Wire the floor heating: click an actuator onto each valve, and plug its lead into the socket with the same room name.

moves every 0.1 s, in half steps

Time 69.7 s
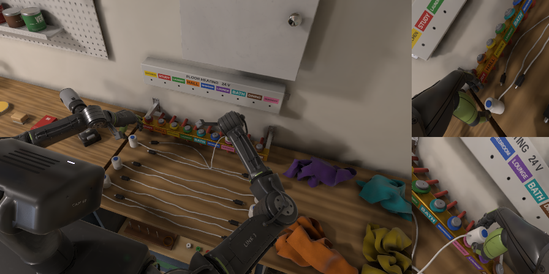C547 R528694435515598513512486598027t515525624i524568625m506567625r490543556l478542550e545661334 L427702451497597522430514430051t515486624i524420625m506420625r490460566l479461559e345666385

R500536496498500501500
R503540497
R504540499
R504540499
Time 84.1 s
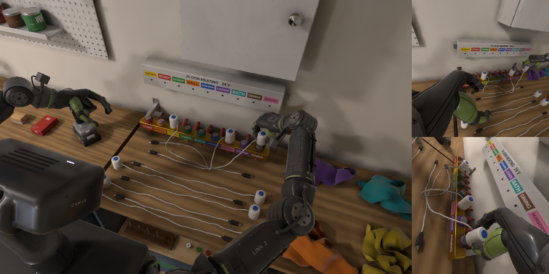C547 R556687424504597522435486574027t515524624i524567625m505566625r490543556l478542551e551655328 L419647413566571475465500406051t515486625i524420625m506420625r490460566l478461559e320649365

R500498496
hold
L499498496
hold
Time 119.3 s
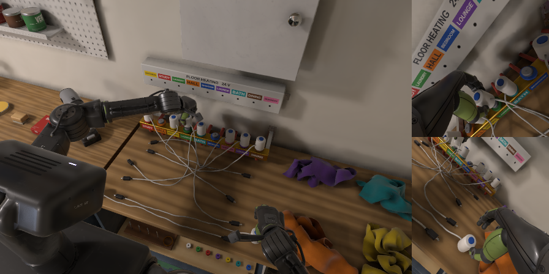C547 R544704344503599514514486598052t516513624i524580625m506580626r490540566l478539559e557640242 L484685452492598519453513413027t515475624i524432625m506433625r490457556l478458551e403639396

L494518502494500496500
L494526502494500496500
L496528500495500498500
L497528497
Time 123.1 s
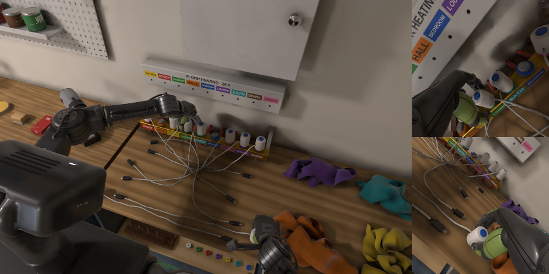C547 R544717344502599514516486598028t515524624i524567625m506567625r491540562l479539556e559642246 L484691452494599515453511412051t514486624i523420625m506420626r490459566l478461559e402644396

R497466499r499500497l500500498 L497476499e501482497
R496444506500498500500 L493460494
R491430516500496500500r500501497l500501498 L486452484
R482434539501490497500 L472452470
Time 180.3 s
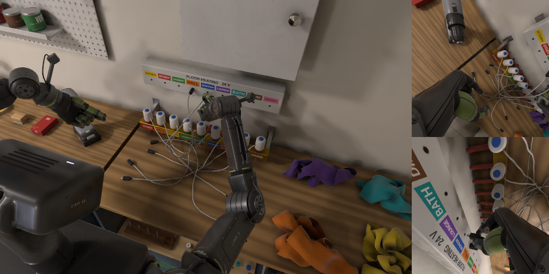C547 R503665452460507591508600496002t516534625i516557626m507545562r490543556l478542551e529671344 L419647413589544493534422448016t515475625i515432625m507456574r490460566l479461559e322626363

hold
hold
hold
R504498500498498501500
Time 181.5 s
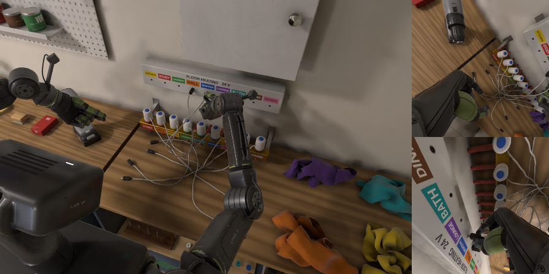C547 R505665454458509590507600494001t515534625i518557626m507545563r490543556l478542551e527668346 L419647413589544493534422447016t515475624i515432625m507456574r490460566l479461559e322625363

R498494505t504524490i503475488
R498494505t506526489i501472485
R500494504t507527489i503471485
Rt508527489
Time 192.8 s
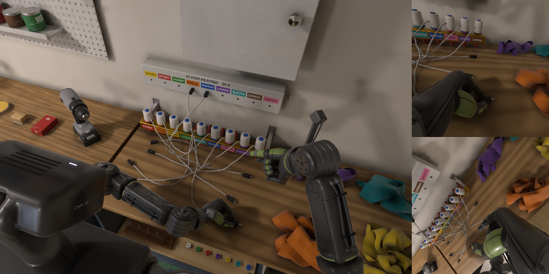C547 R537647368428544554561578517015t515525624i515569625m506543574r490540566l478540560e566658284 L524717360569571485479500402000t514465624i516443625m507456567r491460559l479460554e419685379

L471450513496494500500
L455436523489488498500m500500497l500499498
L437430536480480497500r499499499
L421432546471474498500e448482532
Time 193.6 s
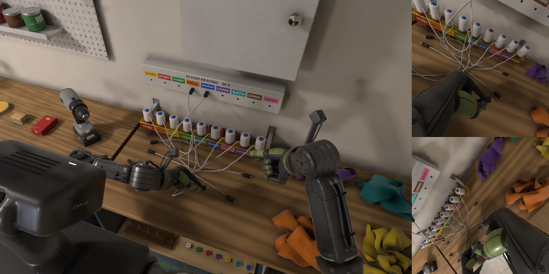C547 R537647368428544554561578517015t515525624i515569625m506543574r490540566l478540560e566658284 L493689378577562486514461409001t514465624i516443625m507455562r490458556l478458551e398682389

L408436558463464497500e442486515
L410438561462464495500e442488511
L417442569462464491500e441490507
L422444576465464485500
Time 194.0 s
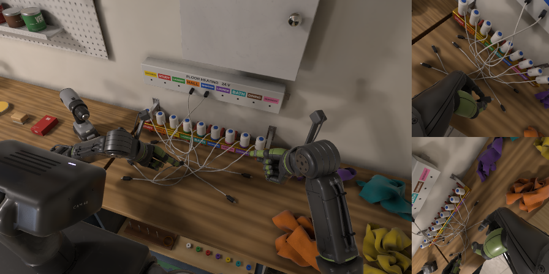C547 R537647368428544554561578517015t515525624i515569625m506543574r490540566l478540560e566658284 L475676393584553491533436430000t514465624i516443625m507455562r490457556l478458551e385679392

L426446583465464481500
L430448588466464478500
L439452589470464477500
L449458592472464476500
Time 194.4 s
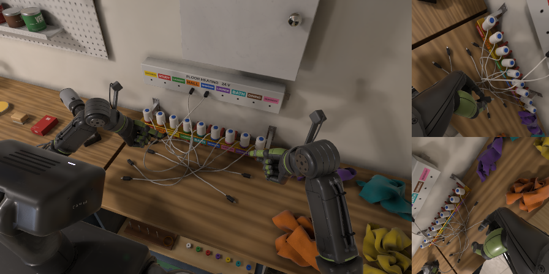C547 R537647368428544554561578517015t515525624i515569625m506543574r490540566l478540560e566658284 L461665412593538504536417458000t514465624i516443625m507455562r490457556l478458551e374678391

L472468598474464476500
L498480603475464473500
L517490609478464470500
L530496608480464469500
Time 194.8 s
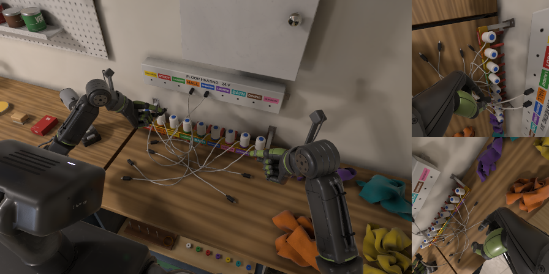C547 R537647368428544554561578517015t515525624i515569625m506543574r490540566l478540560e566658283 L462661437595520523524404483000t514465624i516443625m507455562r490457556l478458551e376678391

L533498605483466472500
L531496595486472475500
L527498579491480482500
L524500566496486489500t506472488
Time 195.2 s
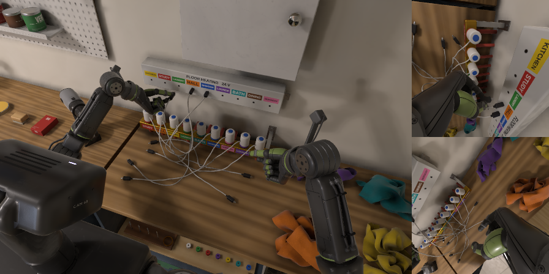C547 R537647368428544554561578517015t515525624i515569625m506543574r490540566l478540560e566658283 L468660457592508538510401496000t514465624i516443625m507455562r490457556l478458551e386677392

L517498547500492494500
L510496528501496497500
L504496511
hold
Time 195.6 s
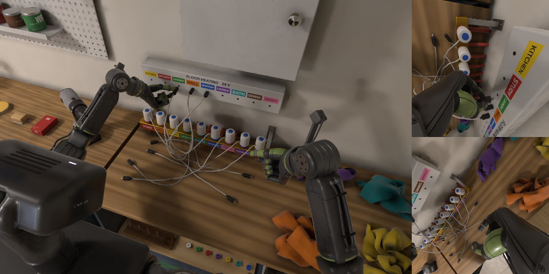C547 R537647368428544554561578517015t515525624i515569625m506543574r490540566l478540560e566658283 L471660463591507541509400497001t515465624i516443625m507455562r490457556l478458551e390674393

hold
hold
hold
L497502503493500503500
L495504510487498505500
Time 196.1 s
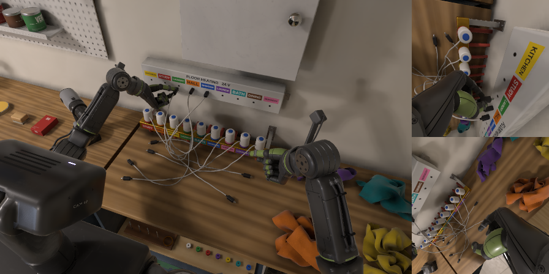C547 R537647368428544554561578517015t515525624i515569625m506543574r490540566l478540560e566658283 L471661464591509541510400500001t515465624i516443625m507455562r490457556l478458551e391673394

L496500512491498503500
L498500511496500501500
L500498511
L502498510
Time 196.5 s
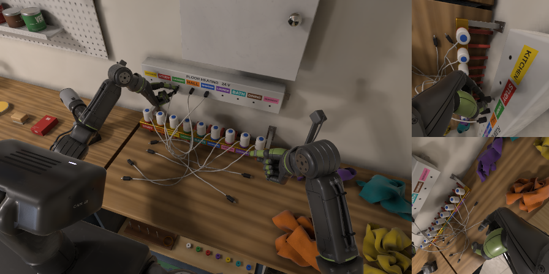C547 R537647368428544554561578517015t515525624i515569625m506543574r490540566l478540560e566658283 L471661466591511541511401504001t515465624i516443625m507455562r490457556l478458551e393670394

L500500506
L499502503
L496500501
L495496504
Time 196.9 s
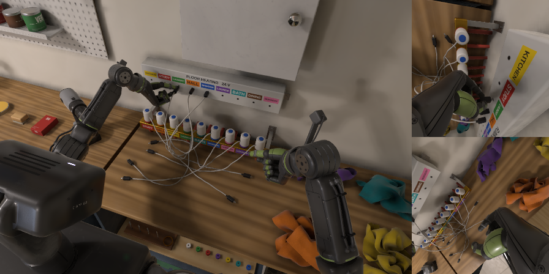C547 R537647368428544554561578517015t515525624i515569625m506543574r490540566l478540560e566658283 L471661467591511541511401503000t514465624i516443625m507455562r490457556l478458551e394670394

L499494503
L504496500
L505498502
Lt507473488
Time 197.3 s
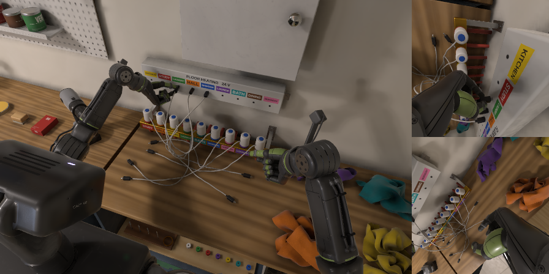C547 R537647368428544554561578517015t515525624i515569625m506543574r490540566l478540560e566658284 L472661467591512541511401504000t514464624i516443625m507455562r490457556l478458551e394669395

hold
hold
hold
L501496504
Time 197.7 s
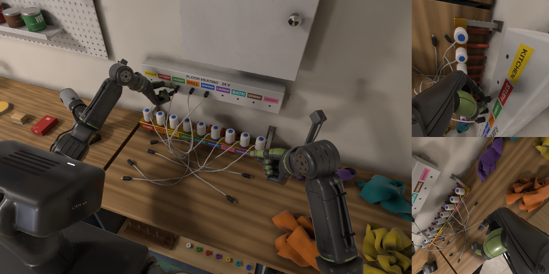C547 R537647368428544554561578517015t515525624i515569625m506543574r490540566l478540560e566658284 L472661467591512541511401504000t514464624i516443625m507455562r490457556l478458551e394669395

L502496506
L503496507
L503496507
L503494507
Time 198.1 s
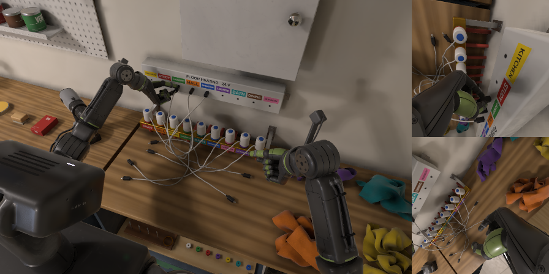C547 R537647368428544554561578517015t515525624i515569625m506543574r490540566l478540560e566658284 L472661468591512541511401504000t514464624i516443625m507455562r490457556l478458551e395668395

hold
L502496506
hold
hold
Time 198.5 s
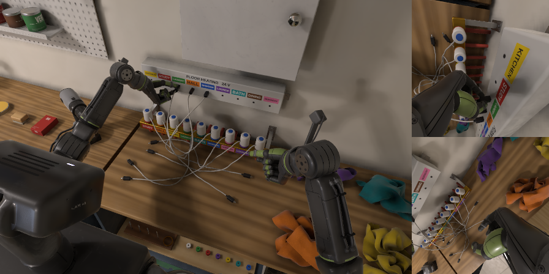C547 R537647368428544554561578517015t515525624i515569625m506543574r490540566l478540560e566658284 L472661468591512541511401504000t515464624i516443625m507455562r490457556l478458551e396667395

L501496504
hold
R496500501 Lt505480492i504520491
R483504506503496497500 L499496503t502493498i501507498
R466512513507490495500 L498498501t500501500i500499500
R440524522510486492500 Lt500503500i500498500
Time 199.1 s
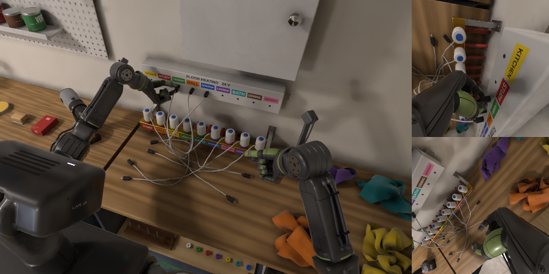C547 R532650370427544552562576522015t515525624i515569625m506543574r490540566l478540560e566659285 L472661468591512541511401504003t514466624i516441626m507455562r490457556l478458551e395667395

R418532531513482489500 L496498500t500505500i499496500
R402536534514478486500 L486496492t501510500i499490499m500501505r500502504l500501504
R396538537516474486500 L474494486m500501504r500501503l500501503
R394540537516474486500 L459492477t501505500i500495500m499501507r500502507l501502505
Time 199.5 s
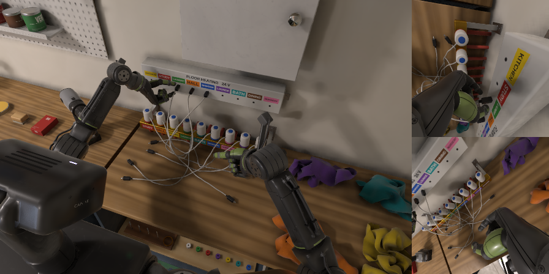C547 R512659378423547544563566541015t515526624i515569625m506543574r490540566l478540560e563666294 L469660467591512541511401503016t515475624i515432625m507456566r490458559l478459554e393669395

R394540537516476486500 L449490466502502499500m499500504r500501504l500500503
R395540539517476487500 L444486448504504500500m500500506r500500504l500500503
R397540538517474487500 L446486430506508504500m500500505r500500502l500500503e440530488
R401544537518474485500 L451484414508512505500t500499501r500500502l500500502
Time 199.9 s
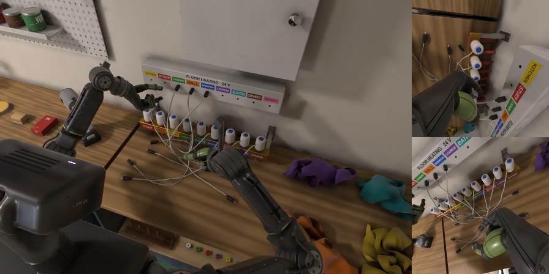C547 R489668387420550534559553561015t515526624i515569625m506543574r490540566l478540560e557674309 L457658455592512538513401499016t515475624i515431625m506457573r490459564l478460558e382676393

R404546536520472484500 L452480405512516508500r500500502
R414552534521470482500 L447480409515520512500r500500502l501500501
R425556532525466480500 L441478417516526515500r500501501
R430560530527464479500 L432478425520532520500
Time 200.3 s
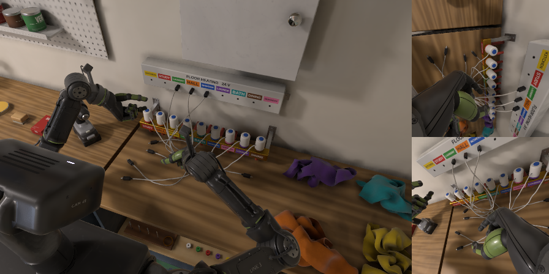C547 R470680394421556523547533582015t515526624i515569625m506543574r490540566l478540560e548682319 L445654435595517525521403485015t515474625i515431625m506457574r490460566l479460559e369679390

R431564528526462478500 L426476432522536526500l500501501e431474492
R434566529526462478500 L423474437523538528500e412454488
R434566529526462478500 L424474439522538526500e396436479
R435564526525466480500 L427476442522536524500e397428470
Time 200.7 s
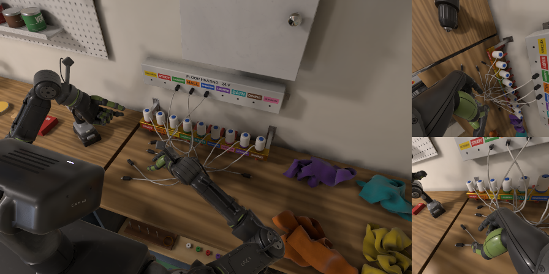C547 R455695400426566511524510597015t515526624i515569625m506543574r490540566l478540560e540688323 L429650421594533504532414461015t515474625i515431625m506457574r490460566l478461560e350670386

R437564521522472483500 L433478446519532523500e410434465
R444560516515480488500 L450482459514524516500e445454473
R451554512508490493500 L471488473509516512500e473478484
R464540507 L488494485505510507500
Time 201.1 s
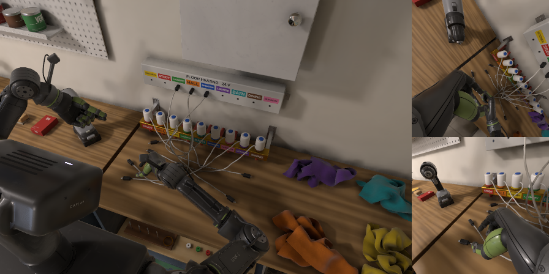C547 R442708403430571508511500599015t515526624i515569625m506543574r490540566l478540560e532693328 L419648413590544493535422448015t515474625i515431625m506457574r490460566l478461560e336660380

R480526503500500500500
R492512501
L503496497
R500498496
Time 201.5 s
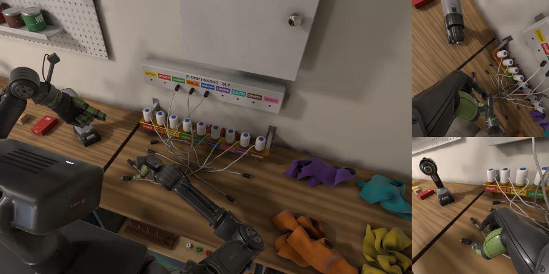C547 R440710404430571508511500599015t515526624i515569625m506543574r490540566l478540560e529695328 L419648413589544492534422447015t515474625i515431625m506457574r490460566l478461560e336660380

hold
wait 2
R504498499 L503498497
R506498498 L505498496
hold
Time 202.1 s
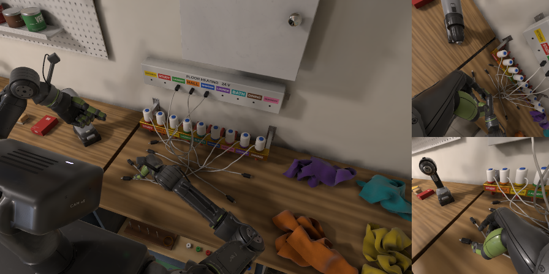C547 R440711403430571508511500599015t515526624i515569625m506543574r490540566l478540560e529696328 L419648413589544493534422448015t515474625i515431625m506457574r490460566l478461560e336660380

hold
hold
R495504498
R487514499501498502500
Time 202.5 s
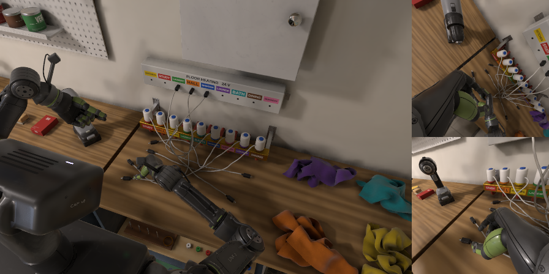C547 R440712403430571508511500599015t515526624i515569625m506543574r490540566l478540560e529696328 L419648413589544493534422447015t515474625i515431625m506457574r490460566l478461560e336660380

R475528501501496502500
R469536503500494500500
R467534502
R472528500500498500500t500504500i500496500e479510506
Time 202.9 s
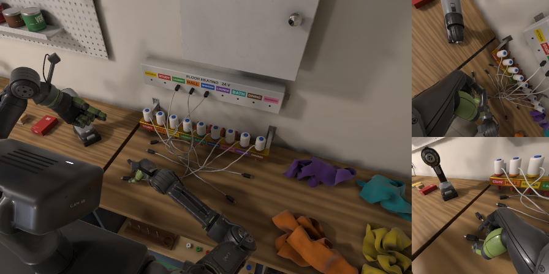C547 R433719404429571505507500600015t515526624i515569625m506543574r490540566l478540560e524699328 L419648413589544493534422448015t515474625i515431625m506457574r490460566l478461560e336660380

R480518499e487504505
R491510499t500504500i500495500
Rt500504500i501495500
R499500498i501495500
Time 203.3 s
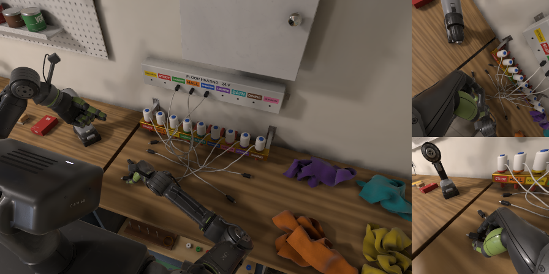C547 R431721404429571505507500600007t515531624i516563625m506543574r490540566l478540560e522700329 L419648413589544493534422447015t515474625i515431625m506457574r490460566l478461560e336660380

Rt500503500i501495500
Rt500504500i500495500
Ri500495500
Rt499500500i500499500
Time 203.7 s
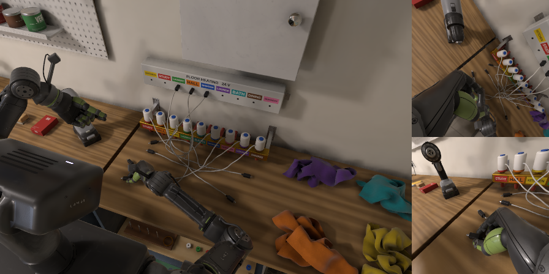C547 R431722404429571505507500600003t515533625i516559626m506543574r490540566l478540560e522700329 L419648413589544493534422447015t515474625i515431625m506457574r490460566l478461560e336660380

Rt501510497i502490496m500500499r500500498l501500499
Rt502520492i504480491m500500497r500500497l501500497
Rt504528488i505474487
Rm500500497r500500497l501500497
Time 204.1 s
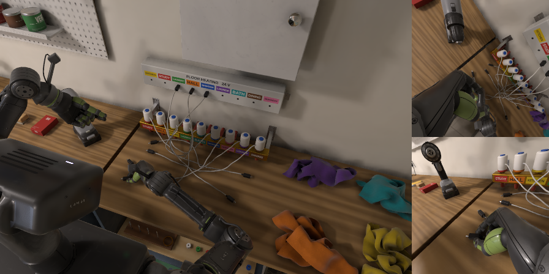C547 R431722404429571505507500600000t514535624i517557625m506543571r490540564l479540557e522700329 L419648413589544493534422447015t515474625i515431625m506457574r490460566l478461560e336660380

Rt504526489i503474487m500500497r500500497
Rt504526489m500500497l500500498
R503494497m500500497r500500497l500500498
R507484495
